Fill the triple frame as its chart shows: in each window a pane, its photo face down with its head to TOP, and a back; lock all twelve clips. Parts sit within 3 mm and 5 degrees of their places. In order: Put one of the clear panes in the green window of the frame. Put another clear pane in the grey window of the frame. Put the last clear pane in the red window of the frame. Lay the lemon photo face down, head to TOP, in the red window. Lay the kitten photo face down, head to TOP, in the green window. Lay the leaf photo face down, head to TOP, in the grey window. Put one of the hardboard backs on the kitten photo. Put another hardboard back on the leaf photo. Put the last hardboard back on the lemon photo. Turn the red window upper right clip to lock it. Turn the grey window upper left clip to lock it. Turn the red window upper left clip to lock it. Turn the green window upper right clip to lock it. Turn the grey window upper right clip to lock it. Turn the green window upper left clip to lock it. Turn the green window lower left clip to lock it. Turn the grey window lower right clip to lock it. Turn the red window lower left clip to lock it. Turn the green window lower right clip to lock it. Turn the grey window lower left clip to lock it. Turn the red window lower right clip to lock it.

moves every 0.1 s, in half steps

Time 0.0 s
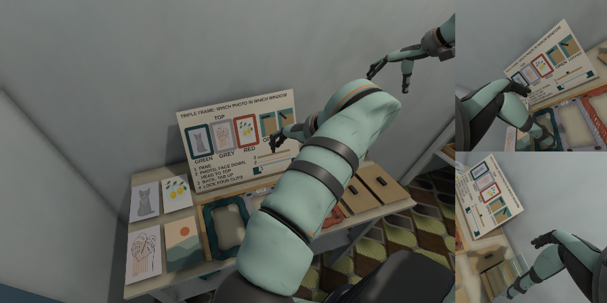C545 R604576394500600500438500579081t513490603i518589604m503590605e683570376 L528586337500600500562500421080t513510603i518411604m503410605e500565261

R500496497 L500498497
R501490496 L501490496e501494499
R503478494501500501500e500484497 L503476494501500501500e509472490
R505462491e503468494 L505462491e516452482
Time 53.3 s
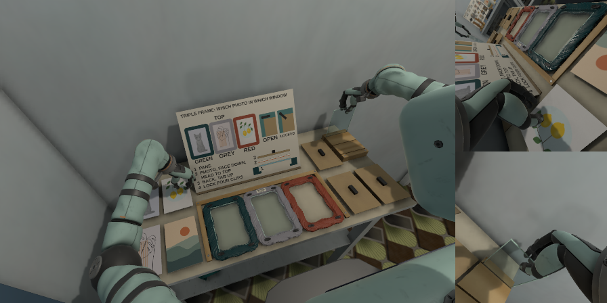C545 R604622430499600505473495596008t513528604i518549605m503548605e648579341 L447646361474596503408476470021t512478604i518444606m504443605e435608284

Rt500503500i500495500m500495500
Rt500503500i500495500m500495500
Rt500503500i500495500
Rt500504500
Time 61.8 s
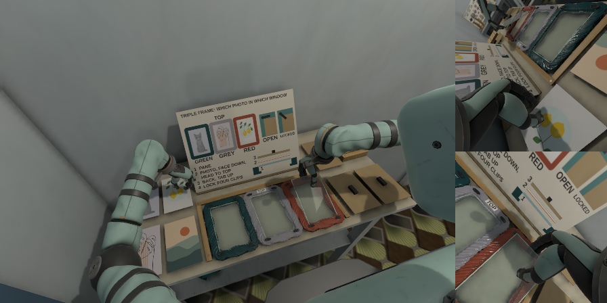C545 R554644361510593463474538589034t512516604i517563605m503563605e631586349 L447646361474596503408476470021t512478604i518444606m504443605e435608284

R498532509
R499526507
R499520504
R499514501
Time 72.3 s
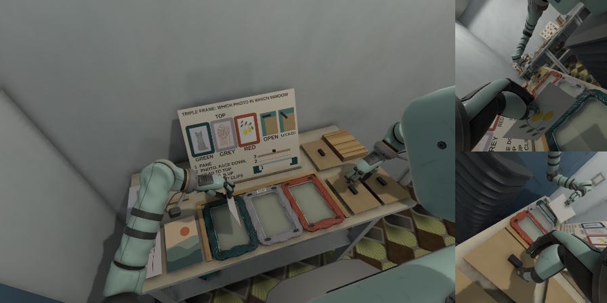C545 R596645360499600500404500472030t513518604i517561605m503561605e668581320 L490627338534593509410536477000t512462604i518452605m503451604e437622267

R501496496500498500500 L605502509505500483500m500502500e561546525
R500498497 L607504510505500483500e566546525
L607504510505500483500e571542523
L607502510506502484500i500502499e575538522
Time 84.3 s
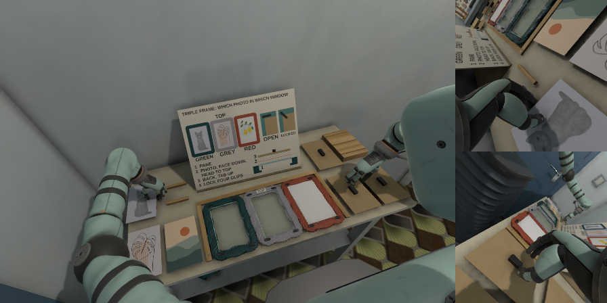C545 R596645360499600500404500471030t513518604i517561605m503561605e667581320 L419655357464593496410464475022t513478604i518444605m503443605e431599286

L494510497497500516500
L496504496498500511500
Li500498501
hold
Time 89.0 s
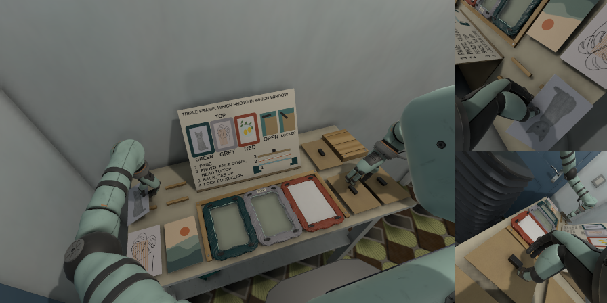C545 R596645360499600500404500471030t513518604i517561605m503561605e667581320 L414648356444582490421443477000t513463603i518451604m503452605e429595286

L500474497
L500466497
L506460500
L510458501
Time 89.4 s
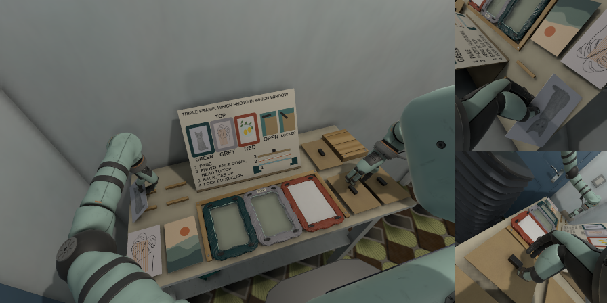C545 R596645360499600500404500471030t513518604i517561605m503561605e667581320 L414641356444582490421443477000t513463603i518451604m503453604e428592286

L511460499501500496500
L510460501501500487500
L506460500503498476500
L501464499505498467500
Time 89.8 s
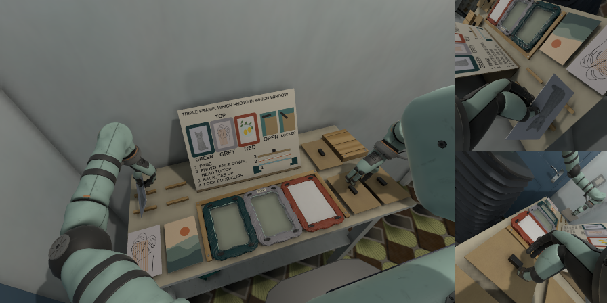C545 R596645360499600500404499471030t513518604i517561605m503561605e667581320 L416633356455589491414454475000t513463603i518451604m503453604e427588286

L499464499505498464500
L500466497505498464500
L512472489504498469500
L526478480504500474500
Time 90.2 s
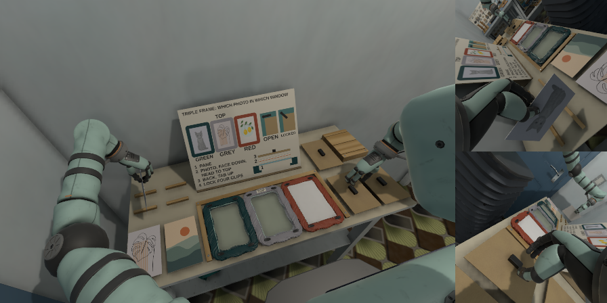C545 R596645360499600500404499471030t513518604i517561605m503561605e667581320 L419627355479598494406478473000t513463603i518451604m503453604e427586286

L547488467506500476500
L566494451506500476500
L576496442506502476500m501500501
L583498441506502473500
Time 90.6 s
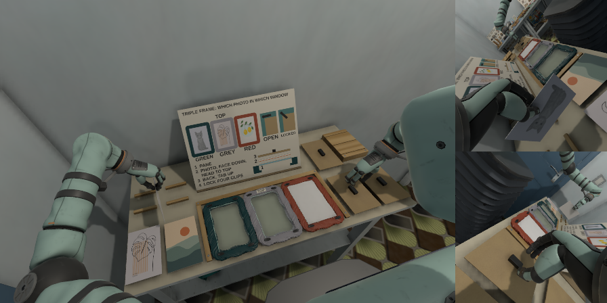C545 R596645359499600500404499471030t513518604i517561605m503561605e667581320 L434626345496600500404496473000t513463603i518451604m503453605e421590273

L586500443506502470500
L589500446507502469500i500501500
L588502453507502466500m500501499
L584506460508502464500
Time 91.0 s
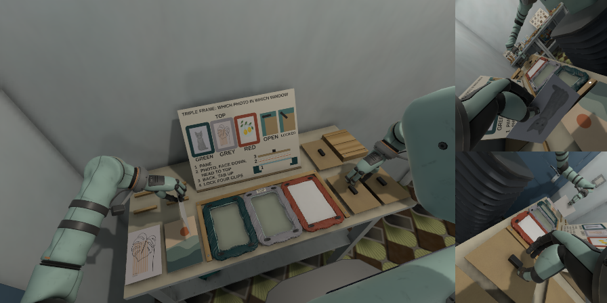C545 R596645360499600500404499471030t513518604i517561605m503561605e667581320 L454626335519598505405520475000t513463603i518451605m504453605e419596259

L579508472508502464500
L574510481508502461500
L573512485508502461500
L569512487508502464500
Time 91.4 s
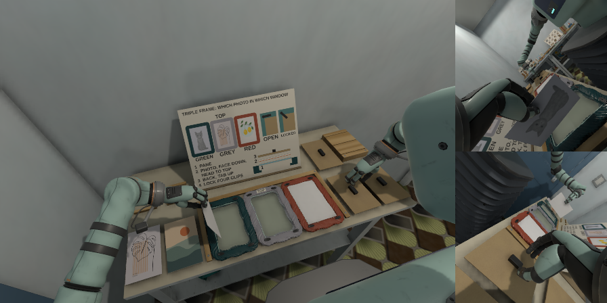C545 R596645360499600500404500471030t513518604i517561605m503561605e667581320 L471628331545588511414547478000t513463603i518451605m504453605e423608253

L565510488510502466500
L560510490510502468500
L545506492507502477500
L527502494502500486500t501498500
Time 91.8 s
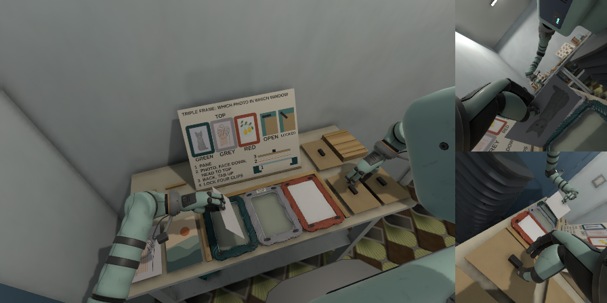C545 R596645360499600500404499471030t513518604i517561605m503561605e667581320 L483630330562577515425564482000t513463603i518451605m504453605e430620251

L513500495501500493500
Li500502499
hold
Lt500498499
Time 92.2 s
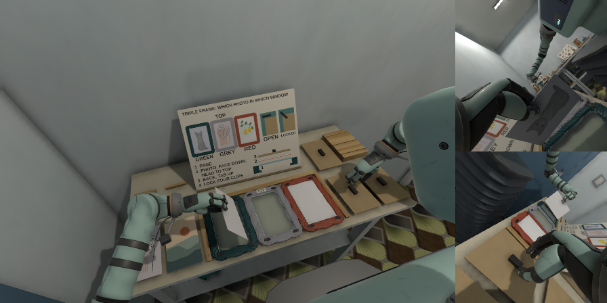C545 R596645360499600500404500471030t513518604i517561605m503561605e667581320 L484630330564575516427566483000t513463604i518452604m504453605e431621250

hold
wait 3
L501498499
hold
L501498499
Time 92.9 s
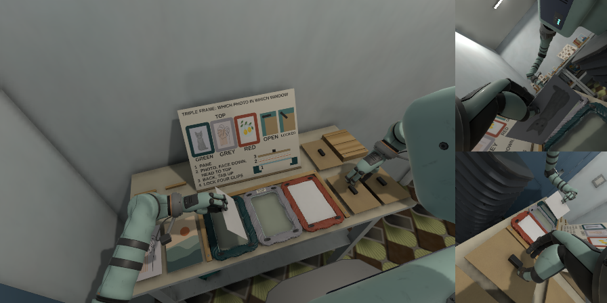C545 R596645360499600500404499471030t513518604i517561605m503561605e667581320 L484631330564575515427566483000t513463603i518452604m504453605e431621250

hold
hold
L500510497504502498500
L500520497507504495500
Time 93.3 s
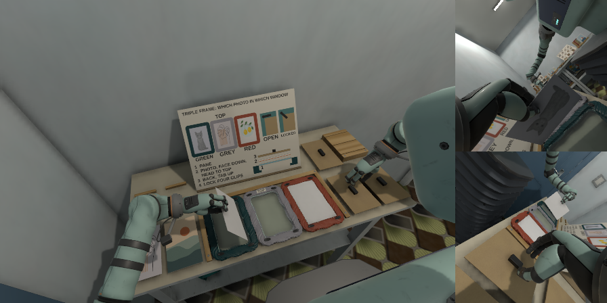C545 R596645360499600500404500471030t513518604i517561605m503561605e667581320 L484632330565574516427567485000t513463603i518452604m504453605e432622250

L501522499507504495500i500501500
L500522500507504495500
L499520499
L499516499
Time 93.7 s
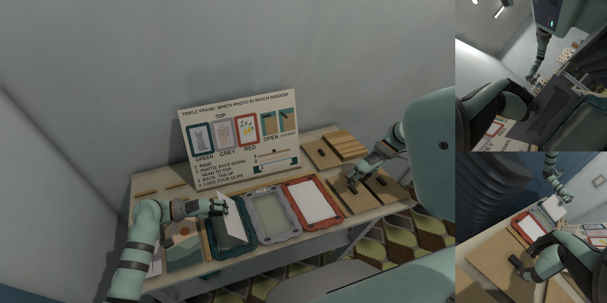C545 R596645360499600500404499471030t513518604i517561605m503561605e667581320 L484637330567572517429569489000t513463603i518451605m504453605e435625251

L499508501
L499500504501498501500
L504502498506496503500
L509506490510494504500
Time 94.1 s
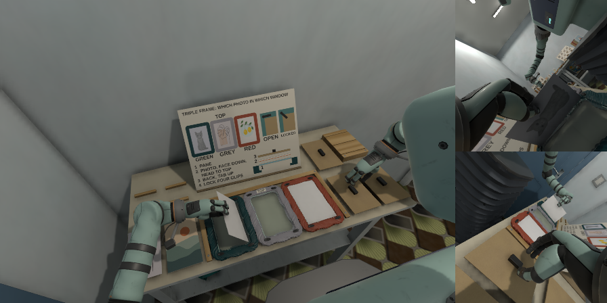C545 R596645360499600500404500471030t513518604i517561605m503561605e667581320 L485639330566572521428569489000t513463603i518451605m504453605e436626250

L511504491509494502500
L511500497503498500500
L513498501
L511496502
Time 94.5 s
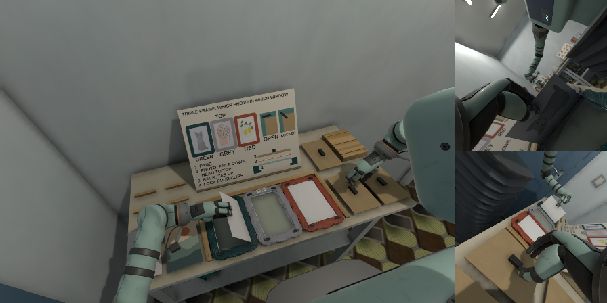C545 R596645360499600500404500471030t513518604i517561605m503561605e667581320 L487640330565572523428569490000t513463603i518451605m504452605e438628248

L508498500t500499500i500501500
L504500498t500501500i500499500m500499500
L503500500t500502500i500498500
L503500500t500502500i500497500m500497500
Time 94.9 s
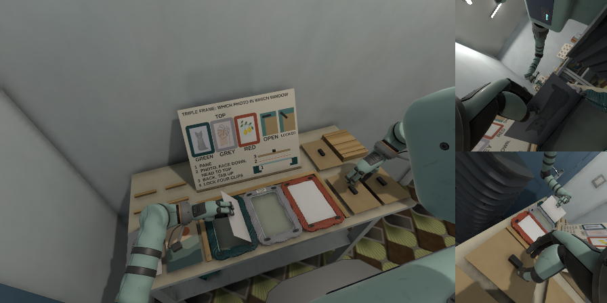C545 R596645360499600500404499471030t513518604i517561605m503561605e667581320 L488640331566572523428569490001t513464603i518450605m504452605e438629249

Lt500503500i500497500m500497500
L500498497t500508500i500494500m500494500
Lt500509500i500496500m500496500
Lt500508501i500498501
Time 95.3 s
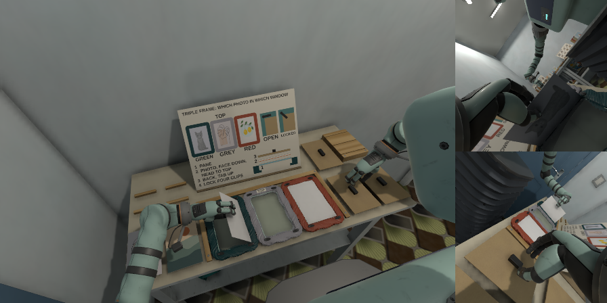C545 R596645360499600500404499471030t513518604i517561605m503561605e667581320 L488640331565572523428569490013t513471603i518445605m504446605e438629249

Lt500506501
hold
hold
hold
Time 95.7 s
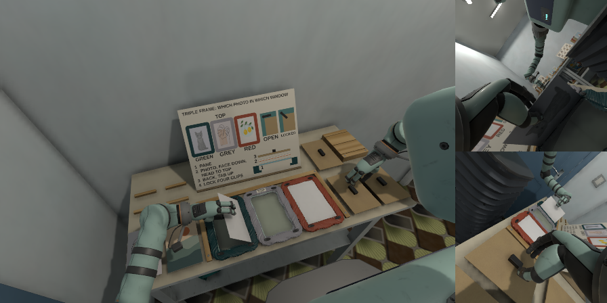C545 R596645360499600500404499471030t513518604i517561605m503561605e667581320 L488640331565572523428569490017t513475604i518445606m504446605e438629249

hold
L497498497497498506500t500502500i500499500m500498500
L496500496494498513500t500503500i500498500m500497500
L493500496492498515500t500504500i500497500m500496500
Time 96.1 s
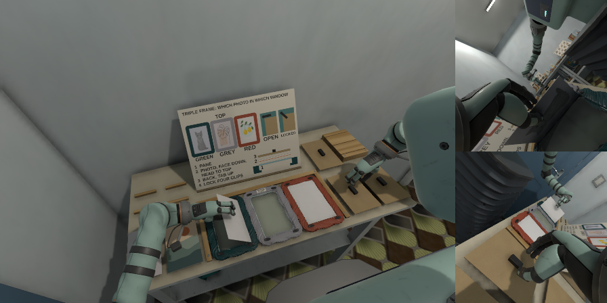C545 R596645360499600500404499471030t513518604i517561605m503561605e667581320 L487641330561577522424564487020t513477604i518444606m504444605e437627249

L490502496492498515500t500502500
L487506494492498515500t500503500i500497500m500497500
L485508492492498515500
L487512494491496516500t500504500i500496500m500497500
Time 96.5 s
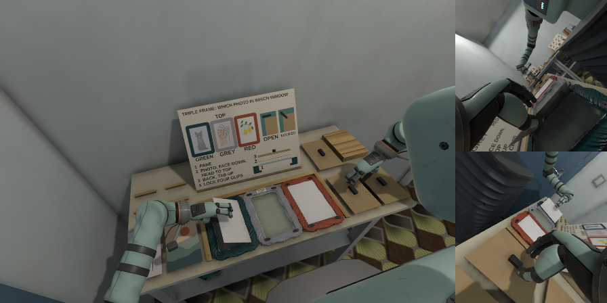C545 R596645360499600500404499471030t513518604i517561605m503561605e667581320 L484643329551584518418554482026t513480604i518441606m504441605e433624248

L490516496491496516500t500502500i500498500
L493520496492498515500t500504500i500496500m500496500
L494522497492498515500
L496520499492498515500
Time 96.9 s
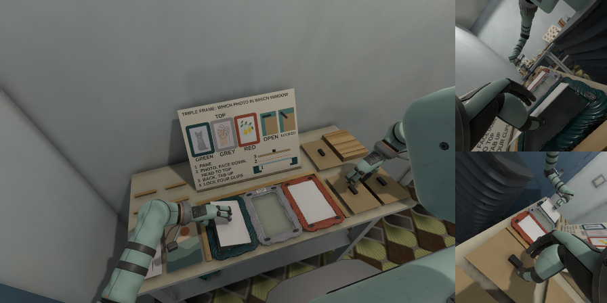C545 R596645360499600500404500471030t513518604i517561605m503561605e667581320 L482648329541590513413543477034t513484604i518437606m504437605e432622249

L497518497491498513500
L497514497495498509500
L497508497
hold
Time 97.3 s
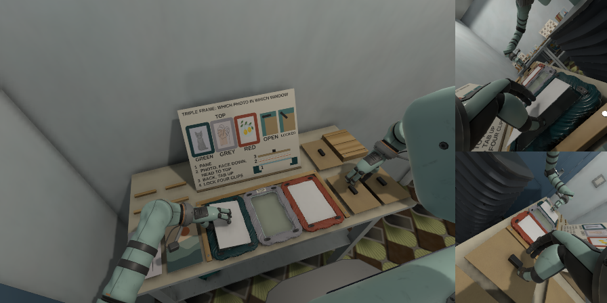C545 R596645360499600500404499471030t513518604i517561605m503561605e667581320 L481652329536593510411537474035t513484604i518437606m504437605e431621250

L499498499
L494496497
L490496496
L488498495
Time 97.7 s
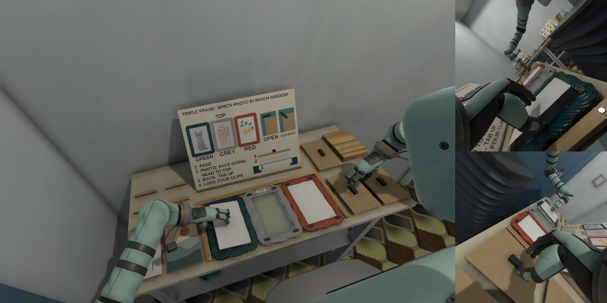C545 R596645360499600500404499471030t513518604i517561605m503561605e667581320 L480651328536593510411537475035t513484604i518437606m504437605e431620249

L487498494
L487496494
L491494495
L496496496
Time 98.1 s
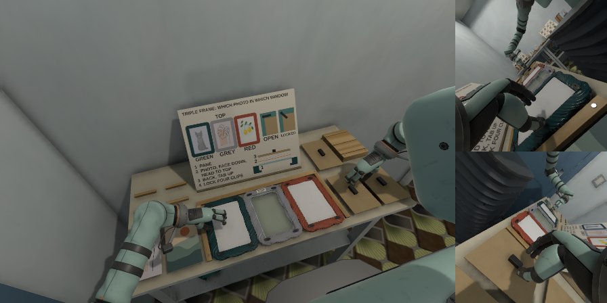C545 R596645360499600500404500471030t513518604i517561605m503561605e667581320 L478651328536593510411537475035t513484604i518437606m504437605e430620248

hold
hold
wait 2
L493480496500500503500
L481464491499500507500t500497500i500504500m500502500
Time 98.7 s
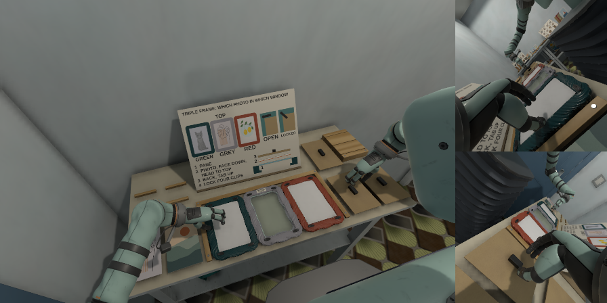C545 R596645360499600500404499471030t513518604i517561605m503561605e667581320 L476649327534593510410536474035t513484604i518437606m504437605e429618248

L457470482497500516500t500495500i500506500m500504500
L434486475494500527500t500495500m500504500
L418492469492500533500t500496500i500504500m500504500
L409494466492500536500t500499500m499500500
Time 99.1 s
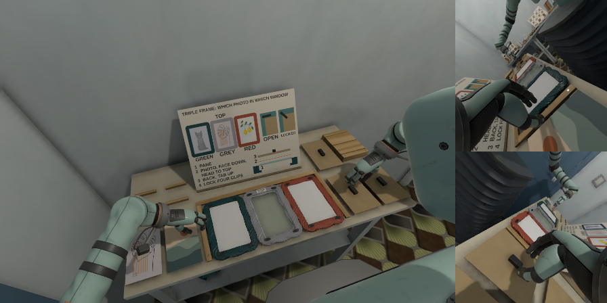C545 R596645360499600500404499471030t513518604i517561605m503561605e667581320 L460646322514599506405515473025t513479604i518443606m504441605e422608244

L406496464493500537500t500495499i500505499m500501500
L406496464492498539500t500501500i500501500m500499500
L409496466492498539500t500496499i500503499m500502500
L415496469493500534500t500501500i500498500
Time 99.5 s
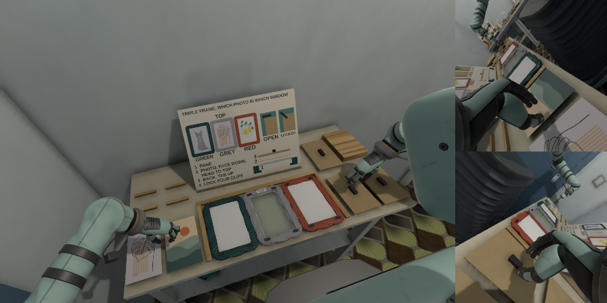C545 R596645360499600500404499471030t513518604i517561605m503561605e667581320 L439646314486599501405487472021t513477604i518446605m503441605e418595238

L438496476496500526500t500499500i499500500m500501500
L462498485495500517500t500501500i500498500m500501500
L481498491498500509500
L496496496
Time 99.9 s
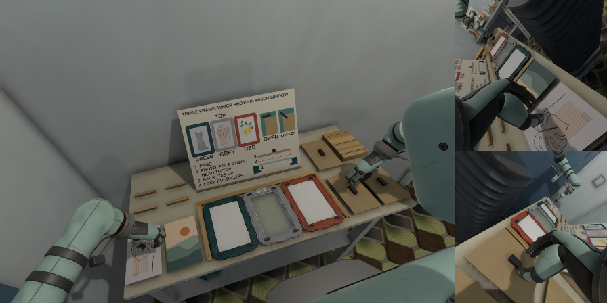C545 R596645360499600500404500471030t513518604i517561605m503561605e667581320 L431646311476597498407476472021t513478604i518444605m503443605e417590236

hold
hold
hold
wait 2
L507510501
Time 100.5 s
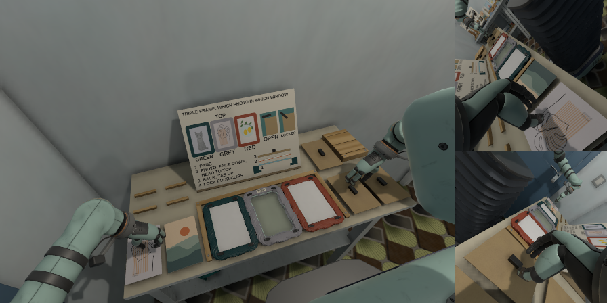C545 R596645360499600500404500471030t513518604i517561605m503561605e667581320 L431646311476597498407476472022t513478604i518444605m503443605e416590236

L513522504
L513528506e508534510
L512532505499500501500
L507528501
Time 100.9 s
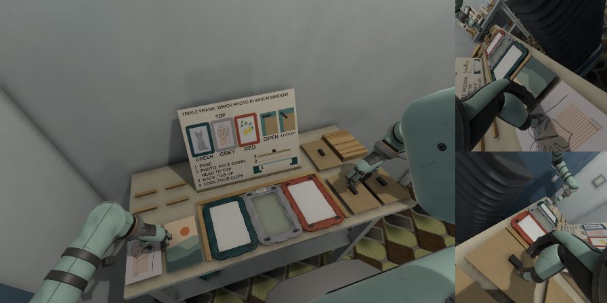C545 R596645360500600500404500471030t513518604i517561605m503561605e667581320 L434653313475597497407476473022t513478604i518444605m503443605e418596238

L503518497
L494506495
L487500494501498501500
L486498495502498504500t500500501
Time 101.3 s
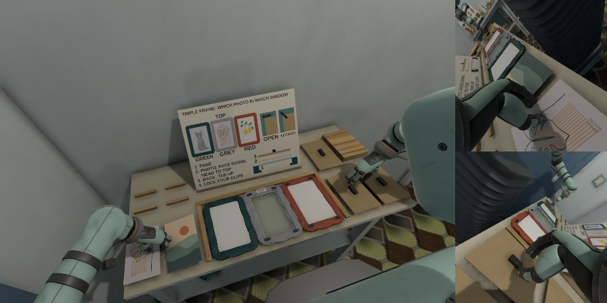C545 R596645360499600500404500471030t513518604i517561605m503561605e667581320 L432655312475597498407475472022t513478604i518444605m503443605e418597238

L488496495498500509500
L496498496495500514500m500501501
L501502499495500520500
L501506499495498520500
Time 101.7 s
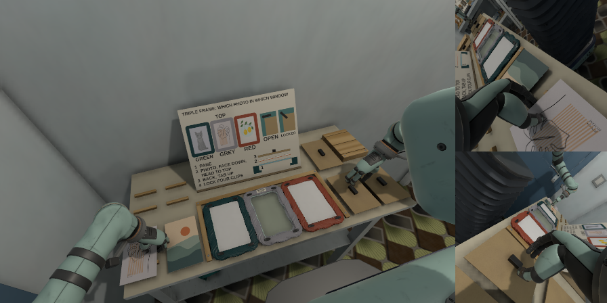C545 R596645360500600500404500471030t513518604i517561605m503561605e667581320 L430656312463593495411463473021t513478605i518444605m503444606e418596239

L499508499495498517500
L497504497
Li500498501m500499500
hold
Lt500496500i500500501m500503500
Lt500494500i500503501m500505500
